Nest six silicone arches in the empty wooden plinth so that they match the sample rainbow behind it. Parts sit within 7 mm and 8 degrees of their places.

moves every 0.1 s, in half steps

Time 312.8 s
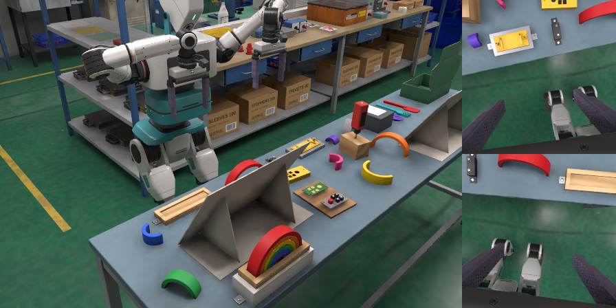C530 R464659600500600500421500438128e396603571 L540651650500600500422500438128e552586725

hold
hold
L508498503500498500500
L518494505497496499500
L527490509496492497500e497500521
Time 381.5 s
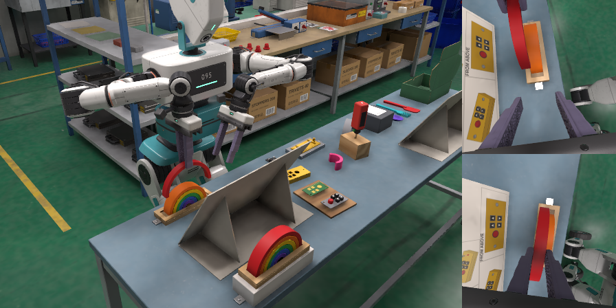C530 R465674530500600499434501575022e392617525 L495686560469591472433500574062e569627630

R478536524 L516514514
R491528509
R499516503
hold
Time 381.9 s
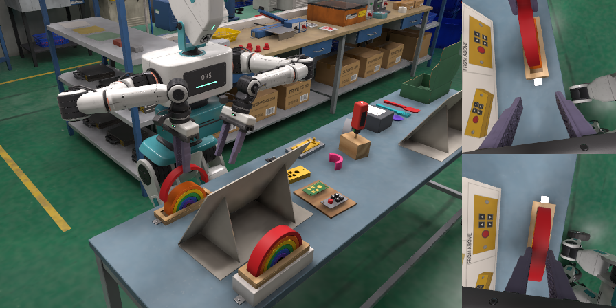C530 R464679532500600500433500575027e389620526 L496687562470591473433500574062e571628632

R497500499502500499490
R499498498502500499490
R500498500500500500500
hold
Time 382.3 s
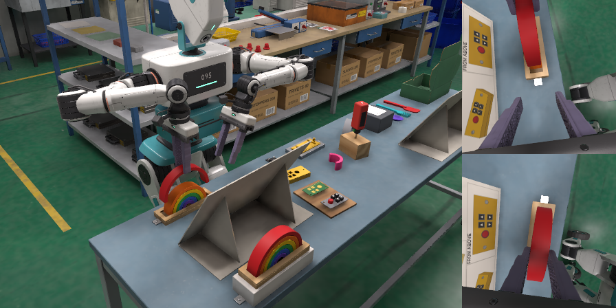C530 R463679532500600500433500575033e389620526 L496687562470591473433500574062e570628632

R500500500
hold
hold
hold
R500508500
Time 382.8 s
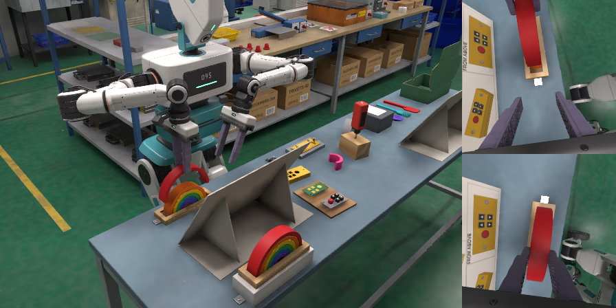C530 R463679532500600500433500575035e389620526 L496687562470591473433500574062e570628632

R500522500
R498536501
R499544503
R501544502
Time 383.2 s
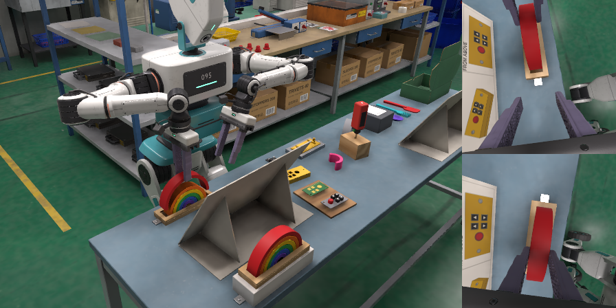C530 R463687532500600500433500575036e388622526 L496687562470591473433500574062e570628632

R502538499
R500528500500498500500
R500520500
R500510500
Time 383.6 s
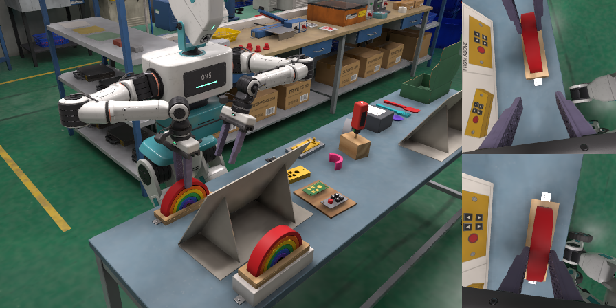C530 R463693532500600500433500574036e389625525 L496687562470591473433500574062e570628632

R500506500
hold
hold
R500500500500500500526
hold
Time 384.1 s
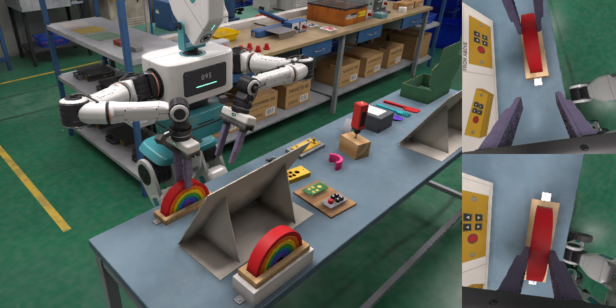C530 R463694532500600500433500574036e389625525 L496687562470591473433500574062e570628632

hold
hold
hold
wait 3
R500488500
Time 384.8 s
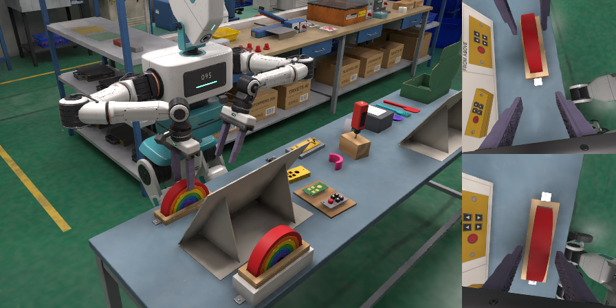C530 R463694532500600500433500574062e389625525 L496687562470591473433500574062e570628632

R499472503
R498448514e502478504
R497430530e504468505
R498424550
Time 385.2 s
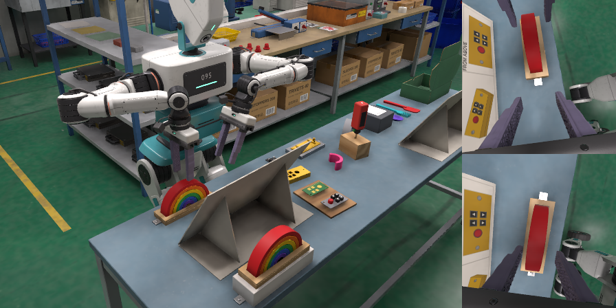C530 R463683535500600500433500574062e389621526 L496687562470591473433500574062e570628632

R495428563
R495446554
R498466537
R498484519
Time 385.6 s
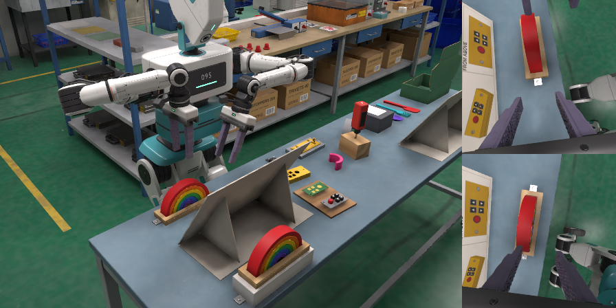C530 R462671546500600499433501574062e391615526 L496687562470591473433500574062e570628632

hold
hold
hold
hold
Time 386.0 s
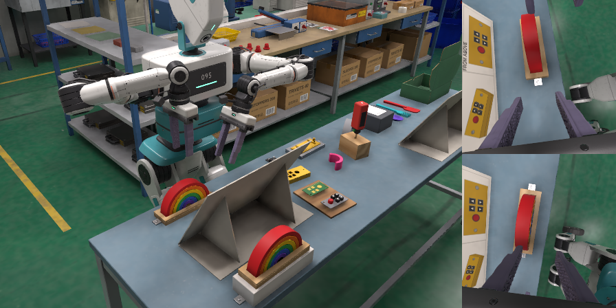C530 R462670547500600500433500574062e391615526 L496687562470591473433500574062e570628632

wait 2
R501502502
hold
R500500500
hold
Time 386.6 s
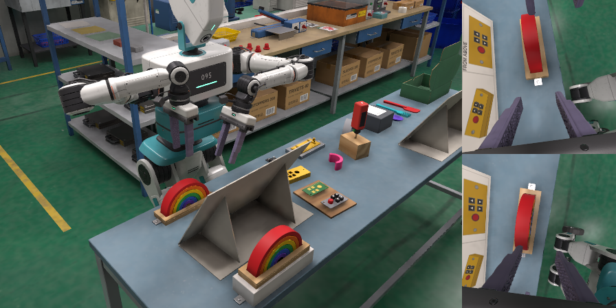C530 R462671547500600500433500574062e391615526 L496687562470591473433500574062e570628632

hold
hold
hold
hold
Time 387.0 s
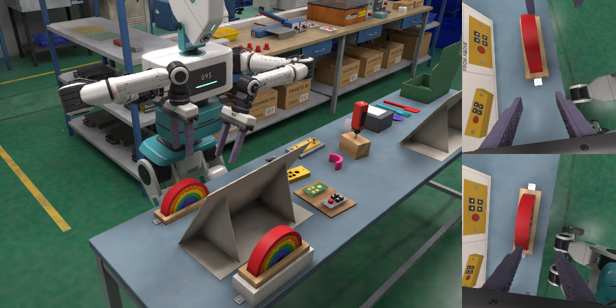C530 R462671547500600500433500574062e391615526 L496687562470591473433500574062e570628632

hold
hold
hold
hold
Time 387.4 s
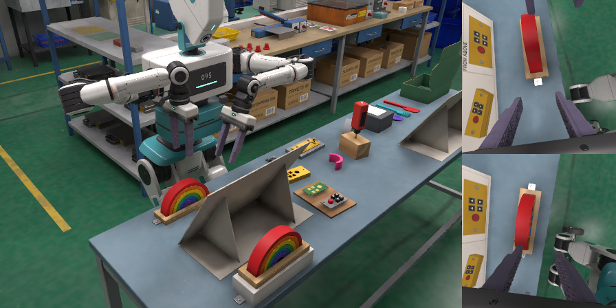C530 R462671547500600500433500574062e391615526 L496687562470591473433500574062e570628632

done
